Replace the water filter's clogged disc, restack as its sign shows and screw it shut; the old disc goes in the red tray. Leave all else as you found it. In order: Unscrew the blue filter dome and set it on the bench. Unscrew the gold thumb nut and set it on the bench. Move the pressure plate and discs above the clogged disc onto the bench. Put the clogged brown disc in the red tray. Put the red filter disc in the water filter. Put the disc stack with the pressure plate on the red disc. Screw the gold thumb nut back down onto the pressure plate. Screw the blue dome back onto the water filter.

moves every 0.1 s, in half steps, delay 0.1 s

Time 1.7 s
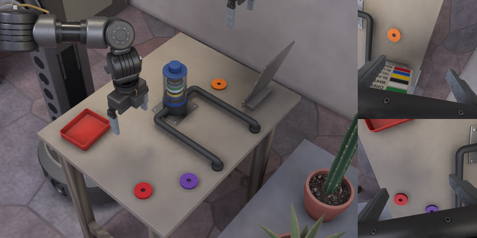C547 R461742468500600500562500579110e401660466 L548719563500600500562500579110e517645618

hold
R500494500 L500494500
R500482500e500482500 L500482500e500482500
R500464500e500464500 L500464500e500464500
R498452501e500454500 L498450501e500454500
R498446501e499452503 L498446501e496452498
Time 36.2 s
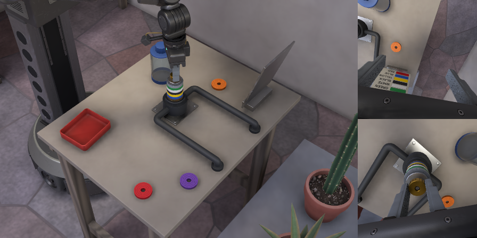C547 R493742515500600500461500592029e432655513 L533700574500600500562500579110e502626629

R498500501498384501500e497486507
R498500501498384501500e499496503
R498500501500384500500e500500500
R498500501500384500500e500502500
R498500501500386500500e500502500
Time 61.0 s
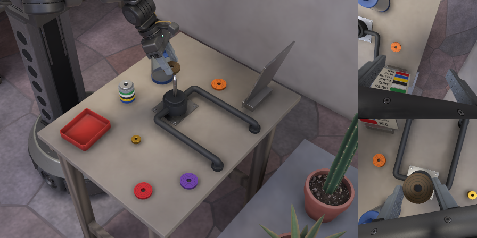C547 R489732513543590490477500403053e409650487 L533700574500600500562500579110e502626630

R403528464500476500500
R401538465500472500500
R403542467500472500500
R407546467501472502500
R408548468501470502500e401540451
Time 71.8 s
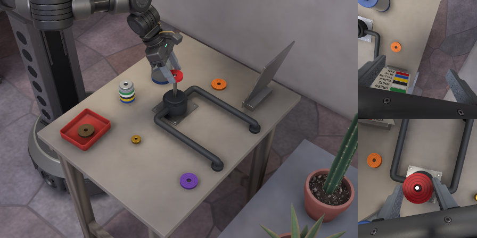C547 R494743515542590488473500404053e418663489 L533700574500600500562500579110e502626630

R500532500
R500542500
R500550500
R498554501e508528502
R500550500e509528503
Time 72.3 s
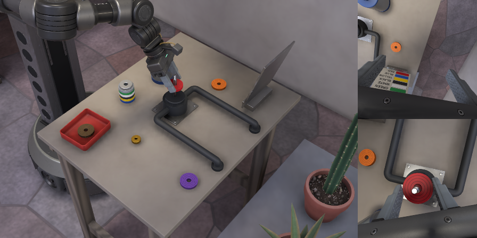C547 R494754515542590488473500404053e419670489 L533700574500600500562500579110e502626630

R500540500
R500528500
R497514499
hold
hold
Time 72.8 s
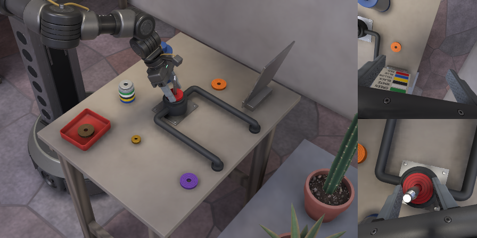C547 R494762515542590488473500404053e420675489 L533700574500600500562500579110e502626630

hold
R500500500500500500517
hold
hold
hold
R500490500
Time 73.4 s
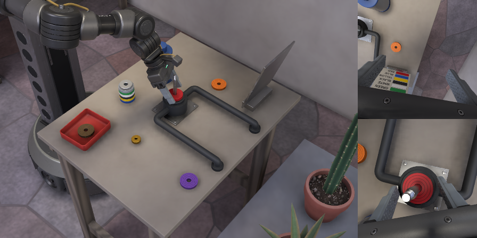C547 R494762515542590488473500404070e420675489 L533700574500600500562500579110e502626630

R500474500
R500448500
R498422501
R498406501
R499402503
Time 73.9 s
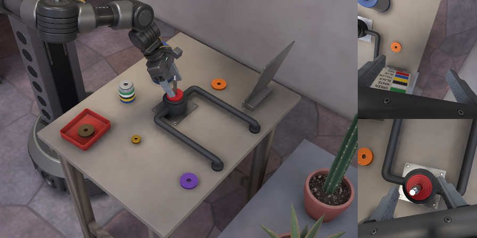C547 R494749514542590488473500404070e418664489 L533701574500600500562500579110e502626630

R495414503499500503500
R488434503501500504500
R467468508502502511500
R439504517506502515500e488482496
R419532524506502520500
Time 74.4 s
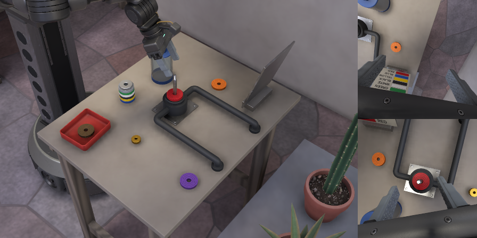C547 R489733516538592489472500404070e414654490 L533701574500600500562500579110e502626630

R407552527508502526500
R407562530509502530500
R408568529510502532500e506510501
R412568526509504530500e506510501
R416564526509504528500e507528495
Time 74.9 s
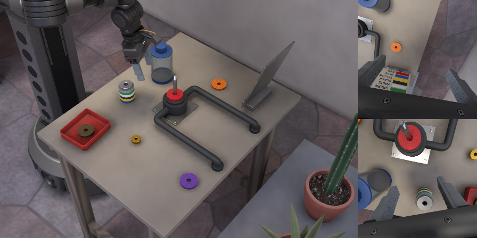C547 R465748523514599496470500404070e414657488 L533701574500600500562500579110e502626630

R431554523507502522500e504532492
R453538513503500512500e503526493
R471522507502500506500e502520496
R489508505e501508497
R498502504501500502500e501500502
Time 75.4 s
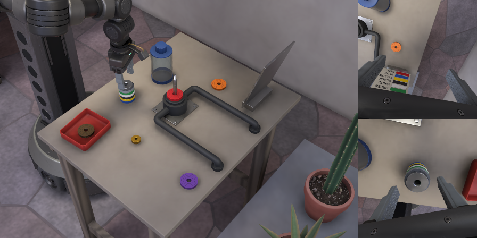C547 R451758527501600500469500405070e415663486 L533700574500600500562500579110e502626630

hold
hold
R499514498500500500503
R499530498
R500550500
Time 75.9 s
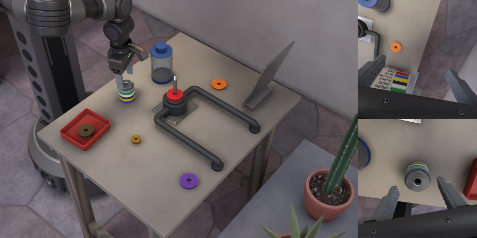C547 R451760528500600500469500405070e415666486 L533700574500600500562500579110e502626629

R500562500
R500564500
R500558500
R500542500
R498528501
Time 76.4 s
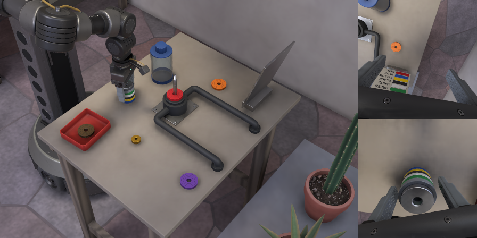C547 R451776528500600500469500405073e418678486 L533701574500600500562500579110e502626629

R500514500
hold
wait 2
R500500500500500500460
R500500500500500500460
R500500500500500500460
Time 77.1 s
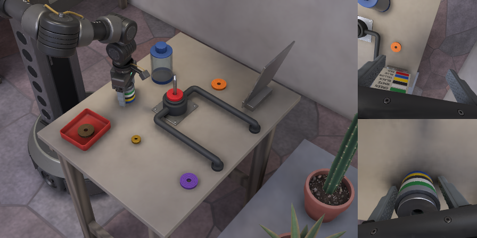C547 R451778528500600500469500405073e418679487 L533700574500600500562500579110e502626629

R498500501500500500460
R498498501500500500460
R500500500500500500490
R502490499500500500490
R500472500500500500490
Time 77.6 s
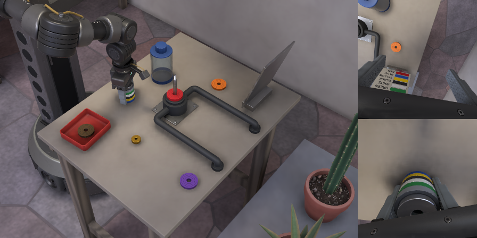C547 R451778528500600500469500405054e418679486 L533700574500600500562500579110e502626629

R506448498
R515424494e493438505
R530408491e494426509
R543404488e497428517
R555406484
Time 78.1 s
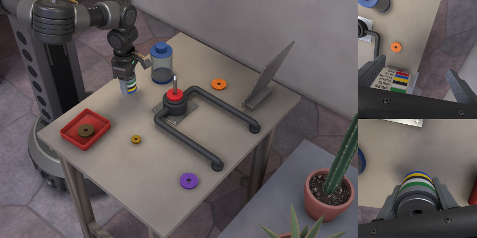C547 R456761526500600500469500405054e417663488 L533700574500600500562500579110e502626630

R564412480
R570418479
R574424477e519440553
R580430475e526444562
R587436475e535464568
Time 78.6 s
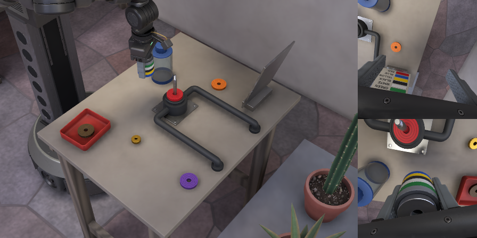C547 R474739520499600500469500405054e421649500 L533701574500600500562500579110e502626629

R582456475
R572480478
R554504483
R529524490
R511526495
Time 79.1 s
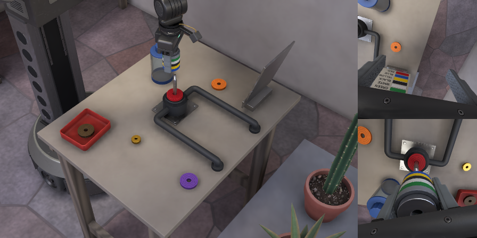C547 R492732515500600500469500405054e431651514 L533701574500600500562500579110e502626630

hold
R499502498
hold
hold
R500512500
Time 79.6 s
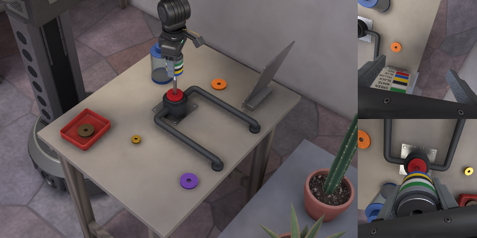C547 R493735515500600500469500405054e431652514 L533700574500600500562500579110e502626630

R500524500
R500530500
R501528502
R498528501
R498528501
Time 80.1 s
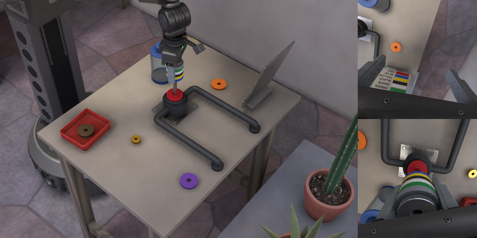C547 R493742515500600500469500405054e432657512 L533701574500600500562500579110e502626630

R498528501
R500530500
R500536500
R500542500
R500544500
